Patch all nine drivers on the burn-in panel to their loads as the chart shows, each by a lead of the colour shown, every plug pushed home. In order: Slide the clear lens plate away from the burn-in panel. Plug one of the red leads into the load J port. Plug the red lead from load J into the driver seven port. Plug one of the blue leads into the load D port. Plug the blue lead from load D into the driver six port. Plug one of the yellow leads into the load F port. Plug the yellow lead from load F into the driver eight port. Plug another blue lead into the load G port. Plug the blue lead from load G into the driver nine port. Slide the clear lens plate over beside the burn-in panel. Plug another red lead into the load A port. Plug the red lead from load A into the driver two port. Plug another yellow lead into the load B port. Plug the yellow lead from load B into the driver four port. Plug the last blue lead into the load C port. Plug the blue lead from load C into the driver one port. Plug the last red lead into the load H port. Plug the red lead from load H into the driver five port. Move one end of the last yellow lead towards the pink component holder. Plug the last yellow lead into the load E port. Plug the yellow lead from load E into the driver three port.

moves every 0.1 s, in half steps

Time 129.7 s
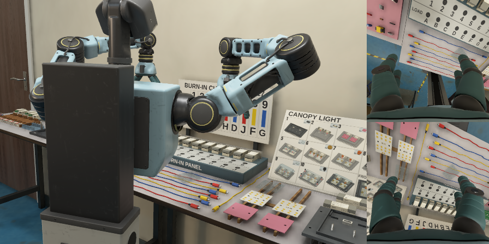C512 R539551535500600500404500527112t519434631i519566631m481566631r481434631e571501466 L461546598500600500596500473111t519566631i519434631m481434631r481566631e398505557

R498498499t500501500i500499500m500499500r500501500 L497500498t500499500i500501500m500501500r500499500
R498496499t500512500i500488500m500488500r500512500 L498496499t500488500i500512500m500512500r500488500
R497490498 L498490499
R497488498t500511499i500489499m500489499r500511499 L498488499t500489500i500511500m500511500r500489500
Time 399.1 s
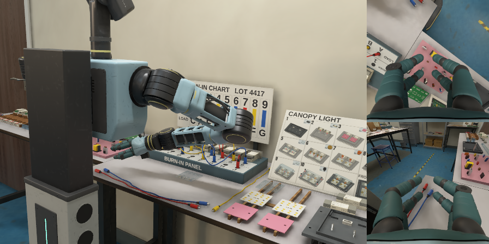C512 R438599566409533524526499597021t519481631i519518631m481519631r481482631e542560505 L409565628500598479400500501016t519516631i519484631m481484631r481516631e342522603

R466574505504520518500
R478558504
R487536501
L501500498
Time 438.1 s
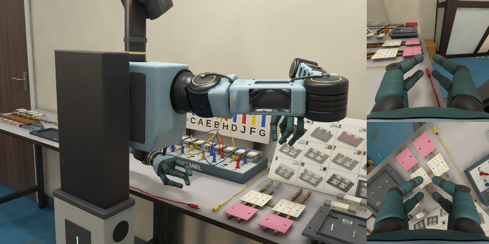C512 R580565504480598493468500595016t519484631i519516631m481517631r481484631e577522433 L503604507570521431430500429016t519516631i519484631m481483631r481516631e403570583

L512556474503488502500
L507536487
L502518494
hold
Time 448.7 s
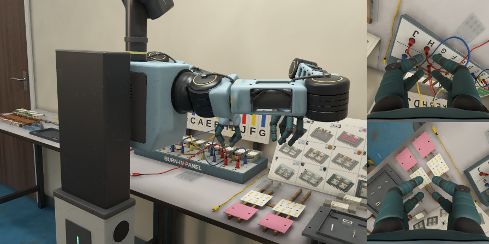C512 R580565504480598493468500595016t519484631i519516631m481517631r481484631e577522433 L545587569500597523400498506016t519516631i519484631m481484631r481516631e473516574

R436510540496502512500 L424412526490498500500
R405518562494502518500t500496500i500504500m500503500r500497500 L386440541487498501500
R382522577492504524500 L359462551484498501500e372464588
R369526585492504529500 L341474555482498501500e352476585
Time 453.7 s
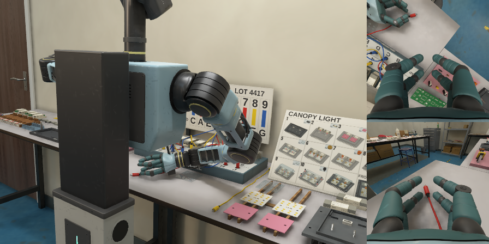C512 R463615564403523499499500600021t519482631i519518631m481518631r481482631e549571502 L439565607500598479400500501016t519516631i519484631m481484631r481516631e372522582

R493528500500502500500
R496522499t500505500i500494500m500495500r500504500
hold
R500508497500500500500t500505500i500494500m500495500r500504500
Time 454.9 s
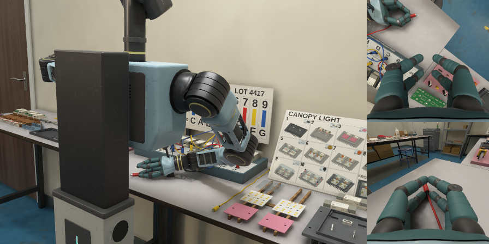C512 R462617564402522500500500600000t519494632i519507632m481511633r481488633e546573502 L439565606500598479400500501016t519516631i519484631m481484631r481516631e372522582

R503470502501498496500t500503499i500496498r500505498
R513444509501494488500t500508496i500487494m500487494r500511495
R534414522504486478500t500516491i500475486m500475486r500523487
R553396536505480466500t500524485i500465475m500465475r500534477
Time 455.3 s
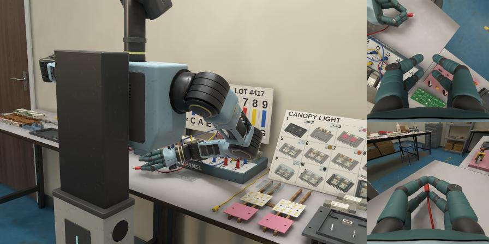C512 R465609566404529496496499600000t519495631i519506632m481508632r481491631e550568504 L439565606500598479400500501016t519516631i519484631m481484631r481516631e372522582

R568382547506474458500t500525484i500463472m500463473r500536474e532376568
R577378551506470450500
R578386552510468448500m500464473
R577400554516466447500
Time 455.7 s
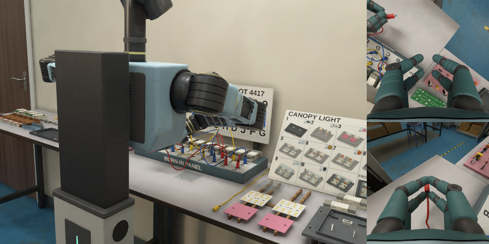C512 R477591575417553484480498598000t519496630i519505632m481507632r481491631e555549514 L439565607500598479400500501016t519516631i519484631m481484631r481516631e372522582

R574426551526462447500
R571448549533460447500
R569464548538458448500
R569474548540458448500e455428534
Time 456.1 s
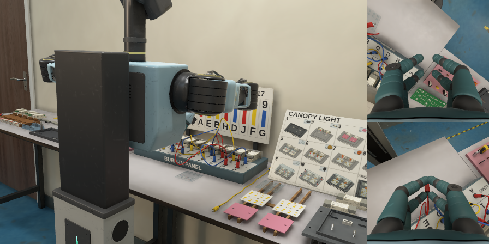C512 R487584582436574479461492592000t519496630i519505632m481507632r481491631e549534521 L439565607500598479400500501016t519516631i519484631m481484631r481516631e372522582

R571478549542458449500e458430527
R571480549542458449500
R572482550542456449500
R572482550543456447500
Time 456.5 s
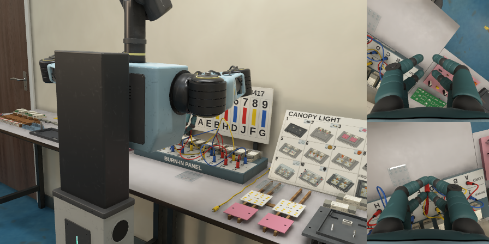C512 R499581590463592487438486577000t519496630i519505632m481507632r481491631e544524525 L439565607500598479400500501016t519516631i519484631m481484631r481516631e372523582

R574484548543456447500
R575486547543458447500
R575490547542458449500
R572496547537462453500
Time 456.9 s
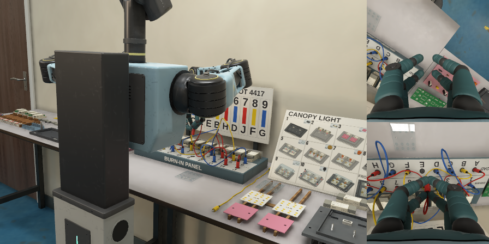C512 R513579600495600506417492555000t519496630i519505632m481507632r481491631e543518525 L439565607500598479400500501016t519516631i519484631m481484631r481516631e372523582

R563516543531468461500e498486499
R550536536523478472500
R533546526515486483500
R520546517
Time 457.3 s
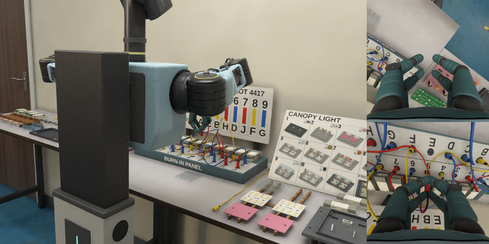C512 R521584606508598518410499544000t519496630i519505632m481507632r481491631e543517525 L439565607500598479400500501016t519516631i519484631m481484631r481516631e372522582

R510532507
R504518501
hold
hold
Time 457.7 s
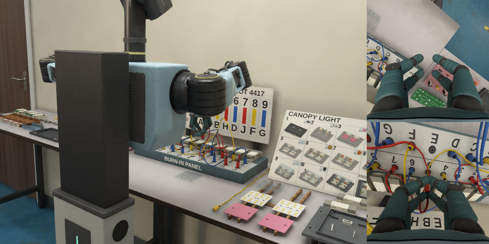C512 R522587607509598519410500543000t519496630i519505632m481507632r481491631e542519525 L439565607500598479400500501016t519516631i519484631m481484631r481516631e372522582

hold
hold
R502500497 B500501500
R505498494 B500502500
R509498491 B500504500
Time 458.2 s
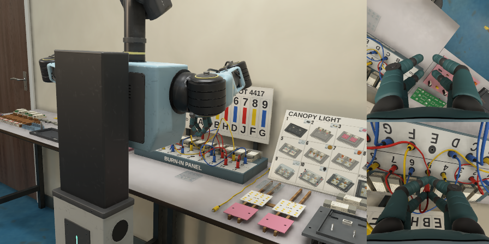C512 R522587607509598519410500543000t519496630i519505632m481507632r481491631e542519525 L438565607500598479400500501016t519516631i519484631m481484631r481516631e372522582

R511498488 B500506500
R514498488 B500507500
R518498486 B500509500
R520498482 B500510500
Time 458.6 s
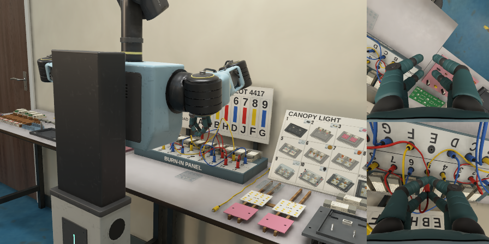C512 R521587607509598519410500543000t519496630i519505632m481507632r481491631e542519526 L436565609500598479400500501016t519516631i519484631m481484631r481516631e370522583

R524498480 B499512500
R525500479 B499513501
R530498475 B500514500
R530500475 B500514500
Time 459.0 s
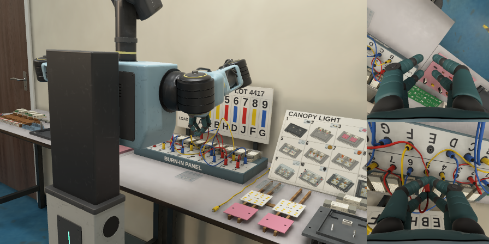C512 R521587607509598519410500543000t519496630i519505632m481507632r481491631e542518526 L431565612500598479400500501016t519516631i519484631m481484631r481516631e365522586

R536500474 B500515500
R537500473 B499516501
R536498471e528488478 B499517500
R536498471 B499517500
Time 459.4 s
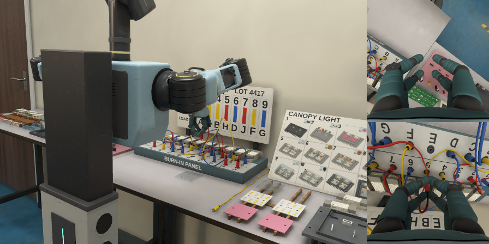C512 R521587607509598519410500543000t519496630i519505632m481507632r481491631e542517526 L425565615500598479400500501016t519516631i519484631m481484631r481516631e360522590

R536498471 B500517500
R538498471 B500517501
R540500472 B500517501
R537498473 B500517500
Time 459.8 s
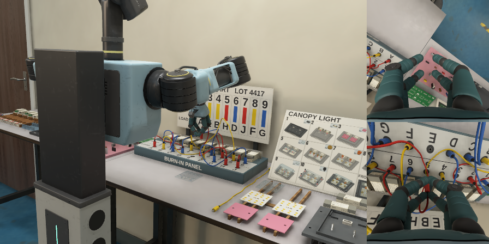C512 R521587608509598519410500543000t519496630i519505632m481507632r481491631e541516527 L419565620500598479400500501016t519516631i519484631m481484631r481516631e354522594

R534498473 B500517500
R534498473 B499516500
R530500475 B499514500
R530498475 B500513500
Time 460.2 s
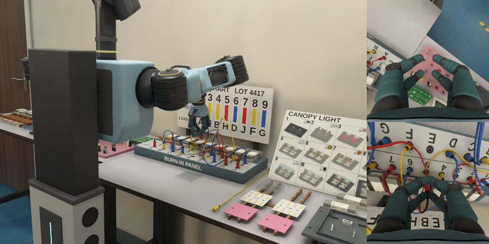C512 R520587608509598519410500543000t519496630i519505632m481507632r481491631e540515526 L414565623500598479400500501016t519516631i519484631m481484631r481516631e348522598

R529498477 B500513500
R529500481 B500512500
R523500482 B499510500
R519498484 B500508501
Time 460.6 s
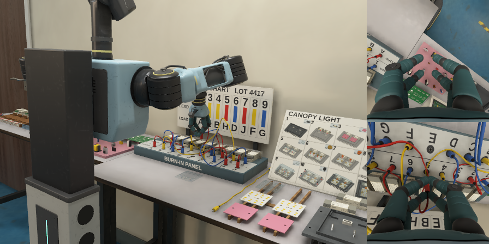C512 R521588608509598519410500543000t519496630i519505632m481507632r481491631e539515526 L410565626500598479400500501016t519516631i519484631m481484631r481516631e344522600

R516498485 B500507501
R514498488 B500505500
R510500493 B500503499
R507498493 B500502500
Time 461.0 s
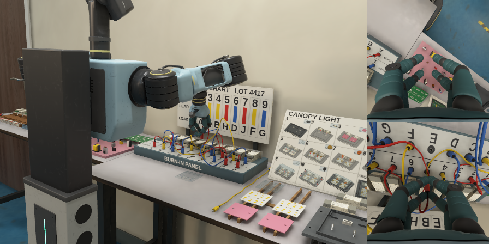C512 R521587607509598519410500543000t519496630i519505632m481507632r481491631e538515525 L409565627500598479400500501016t519516631i519484631m481484631r481516631e342522602

Re498496503
hold
hold
hold
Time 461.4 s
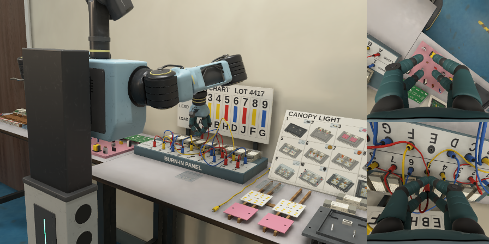C512 R521587607509598519410500543000t519496630i519505632m481507632r481491631e538514525 L408565627500598479400500501016t519516631i519484631m481484631r481516631e342522602

hold
R498498499500512500500
R496498499500526500500
R494498501500546500500
R490500503500564500500
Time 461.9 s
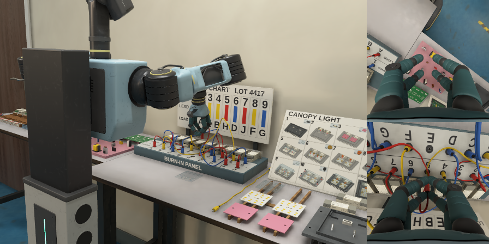C512 R521587608511598518415500553000t519496630i519505632m481507632r481491631e537514527 L408565627500598479400500501016t519516631i519484631m481484631r481516631e342522602

R491500506500576500500
R491500509500584500500e464496536
R493500507501584498500
R494498508501582498500
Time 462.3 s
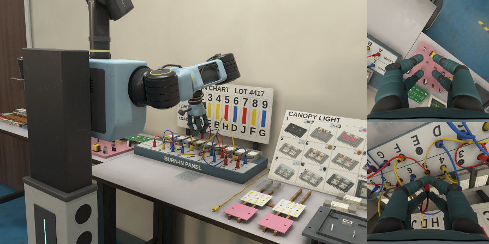C512 R520587609517598511445500584000t519496630i519505632m481507632r481491631e532514532 L408565627500598479400500501016t519516631i519484631m481484631r481516631e342522602

R495498506501570498500
R496498505500554500500
R498498503500534500500
R500498500
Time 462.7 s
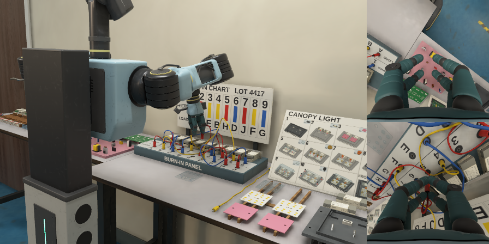C512 R519587610520598505476500597000t519496630i519505632m481507632r481491631e528515536 L408565627500598479400500501016t519516631i519484631m481484631r481516631e342522602

hold
hold
hold
R497512498503500500500
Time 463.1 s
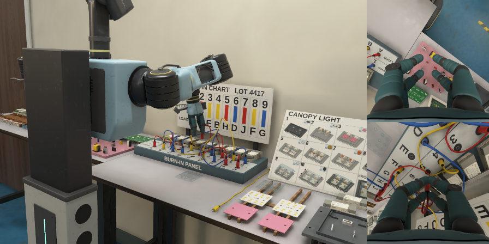C512 R519587610520598504479500598000t519496630i519505632m481507632r481491631e528515536 L408565627500598479400500501016t519516631i519484631m481484631r481516631e342522602

R494526498506500499500
R490546500508500499500
R487560501508500499500e495522506
R487562501508500499500
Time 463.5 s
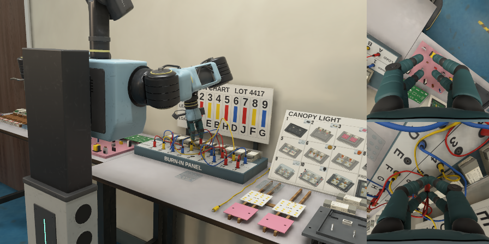C512 R517595611521597507479497598000t519496630i519505632m481507631r481491631e528517536 L408565627500598479400500501016t519516631i519484631m481484631r481516631e342522602

R493556500
R501540496
R510524493
R521510488
